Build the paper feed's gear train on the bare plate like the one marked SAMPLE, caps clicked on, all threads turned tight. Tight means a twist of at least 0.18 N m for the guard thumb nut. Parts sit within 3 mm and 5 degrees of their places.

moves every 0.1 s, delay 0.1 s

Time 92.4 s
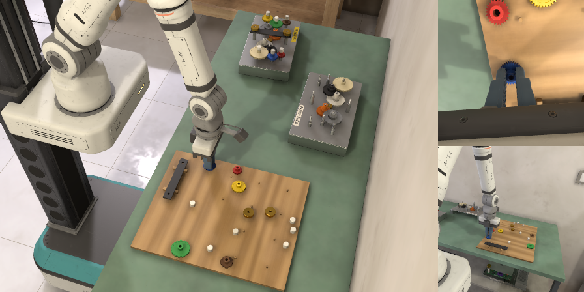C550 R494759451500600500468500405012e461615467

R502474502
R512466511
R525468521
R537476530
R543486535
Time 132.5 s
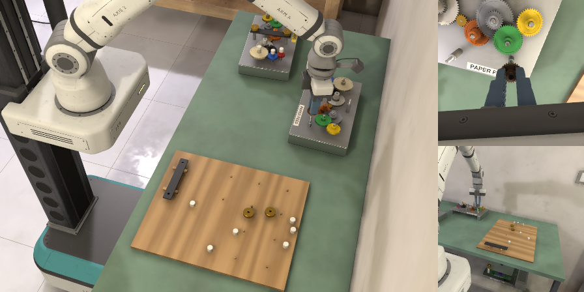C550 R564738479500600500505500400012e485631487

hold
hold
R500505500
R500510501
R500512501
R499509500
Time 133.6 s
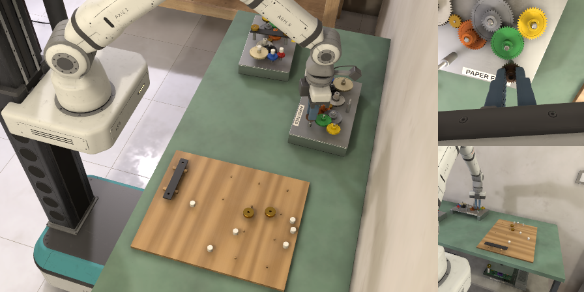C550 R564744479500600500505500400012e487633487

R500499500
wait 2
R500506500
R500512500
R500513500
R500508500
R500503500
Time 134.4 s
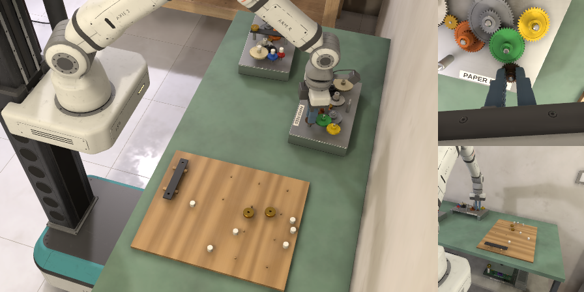C550 R564747479500600500505500400012e488635487

hold
hold
R500502500500500500510
hold
hold
R500500500
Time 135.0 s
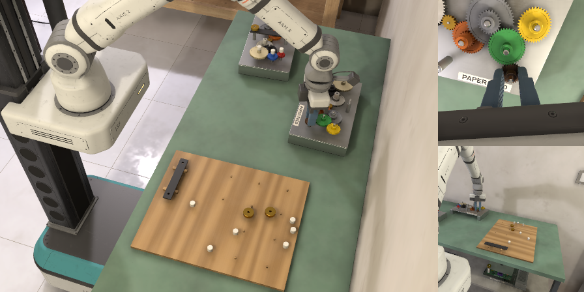C550 R564748479500600500505500400022e488635487

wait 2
R500490500
R499478498
R497468490500497500500
R494468479500494500500
R492482465500491500500
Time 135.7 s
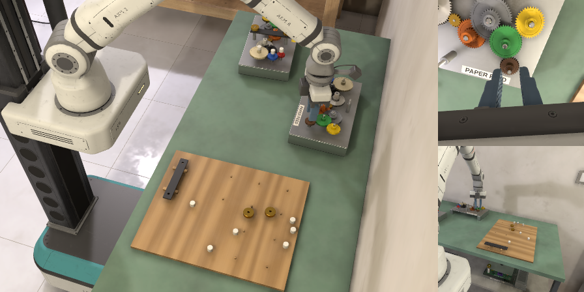C550 R563741478500600500506500400022e485632486

R489499454500488500500
R488511449500486500500
R488514448500486500500
R487515449500486500500
R487515450500486500500
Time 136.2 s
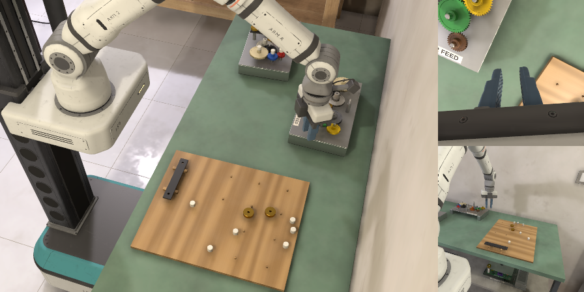C550 R558739456500600501527500404022e482630475

R487514450499487500500
R488514449499487500500
R488514449499486500500
R488515450500486500500
R488515451500487500500
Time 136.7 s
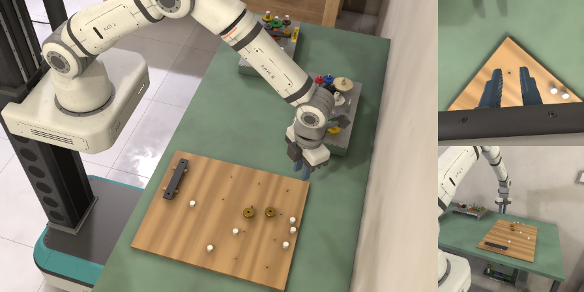C550 R552746432500600500547500412022e482636461

R488514453500488500500
R490510463499490500500
R493507475499493500500
R497503488499496499500
hold
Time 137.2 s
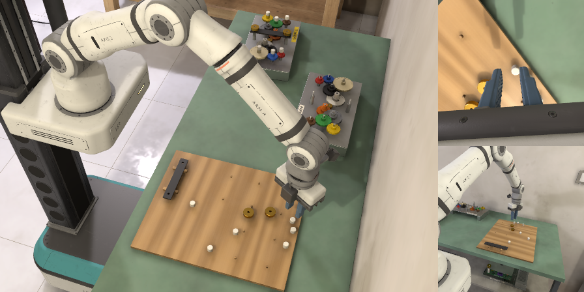C550 R546753409500600500566501425022e481642449

R500499500500500500500
hold
R500500500
R500501500
R500506500
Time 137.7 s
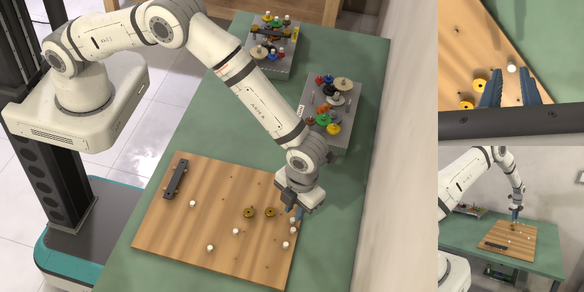C550 R546753408500600500567500425022e481643449

R500511499
R500514499
R500512499
R500509500
hold
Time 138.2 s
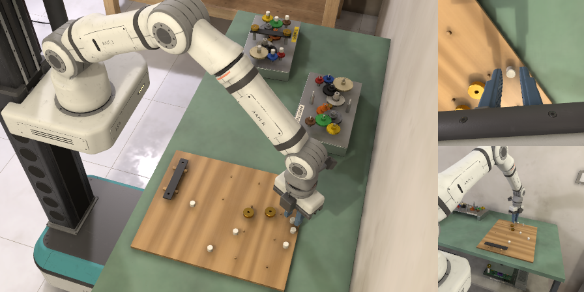C550 R546759407500600500566500425022e482645448

R500501500
R499500500500500500478
hold
hold
hold
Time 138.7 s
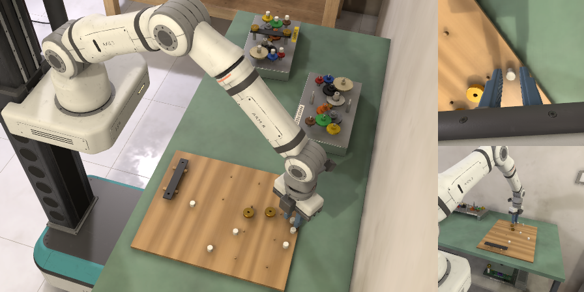C550 R545760407500600500566500425022e482646447

hold
hold
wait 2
R500488501
R501475503
R506466513500502500500
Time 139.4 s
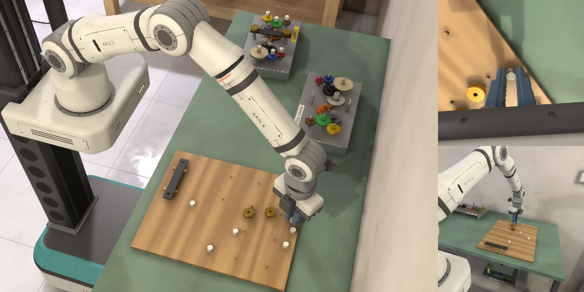C550 R545759407500600500566500425012e482645448

R511466526500505500500
R516474540500507500500
R519482548500508500500
R521488551500509500500
R522489552500509500500
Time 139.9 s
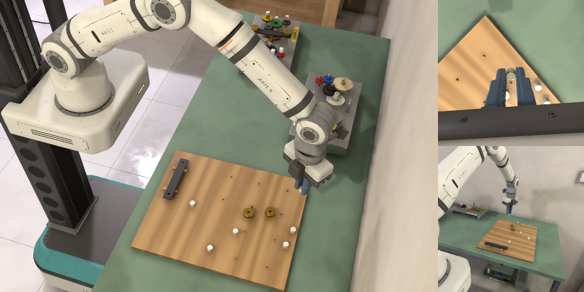C550 R552744422500600500559500420012e481637458

R521489552501509500500
R521489552501509500500
R521489551501509500500
R521489551500509500500
R521491552500509500500
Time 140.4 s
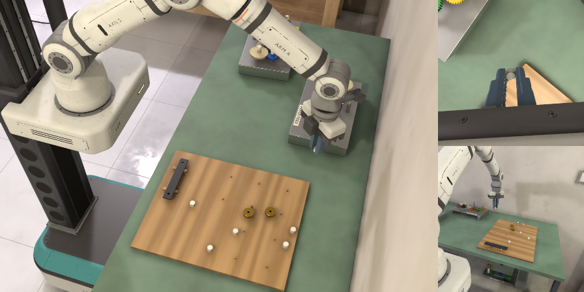C550 R563739449500600500546500411012e485635472

R521493552500509500500
R522496552501509500500
R522498552501510500500
R521500553500510500500
R521500553500509500500
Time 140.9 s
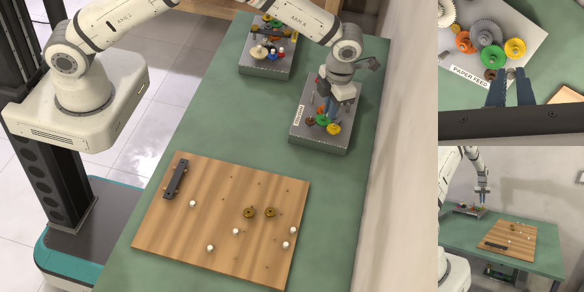C550 R574736475500600500530500405012e490639485

R521500553500509500500
R522500552501509500500
R522502552501509499500
R520504550500509499500
R517505543500508500500
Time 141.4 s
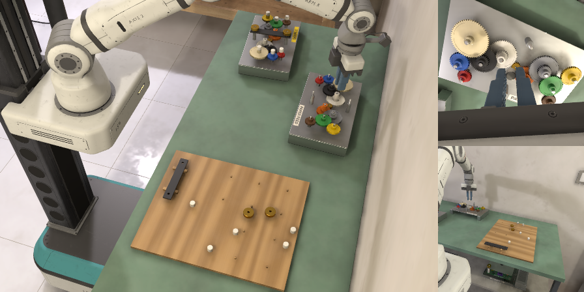C550 R586736502500600500513500401012e498649498

R513507533500506500500
R508506518
R503504507
hold
hold
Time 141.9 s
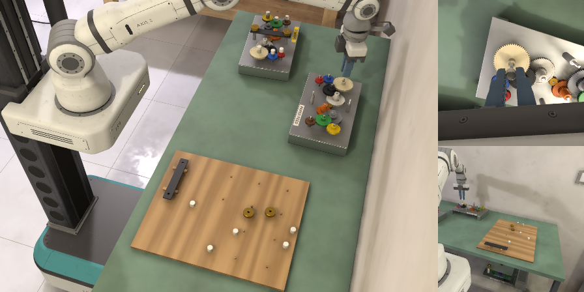C550 R592739517500600500505500400012e502660506

hold
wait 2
R500504499
R501509498
R501510499
R500508500
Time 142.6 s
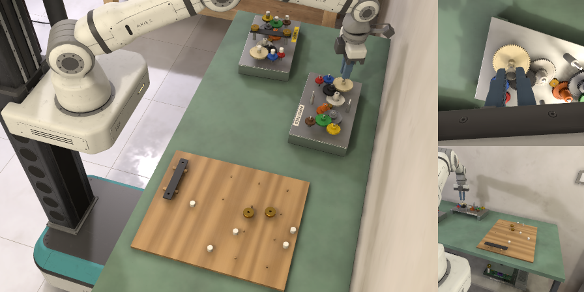C550 R592741516500600500505500400012e502660506

R499506500
R500506500
R500504500
hold
hold
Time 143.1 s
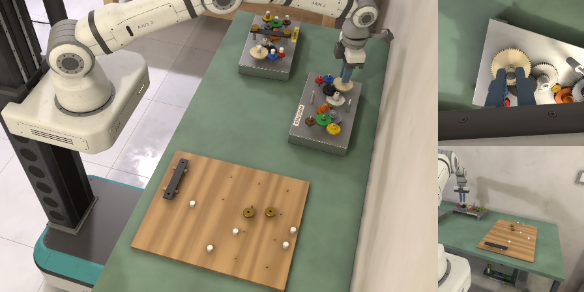C550 R592744516500600500505500400012e503662506

R500504500
R500507500
R500509500
R500511500
hold
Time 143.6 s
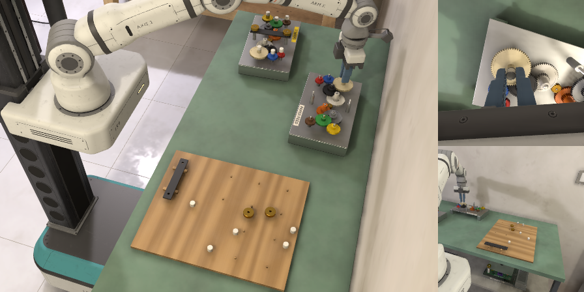C550 R592744516501600500505500400012e503662506

hold
R500505500
R500500500
R500499500
R500498500
hold
